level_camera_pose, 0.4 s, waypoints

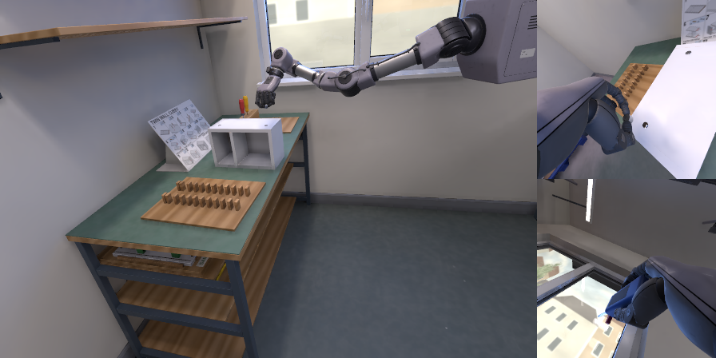R 981 -150 1630, -14 -17 98, -20 -96 -20, 36, tips 16 22 124, 23 72 125, 5 73 124, -13 73 122, -33 69 109. L -46 340 1307, -1 100 -2, 73 2 68, 3, tips 16 -33 108, 22 -57 109, 5 -45 64, -12 -43 57, -28 -39 52. Base. Camera 1417, -5 47 88, 99 11 0
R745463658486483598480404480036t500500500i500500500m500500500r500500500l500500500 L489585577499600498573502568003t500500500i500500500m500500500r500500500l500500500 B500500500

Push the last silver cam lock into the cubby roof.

R745462658486483598480404480021t504539484i498478494m500491497r500494499l500501500 L486596575498600497568503574000t501496498i500504499l500501501
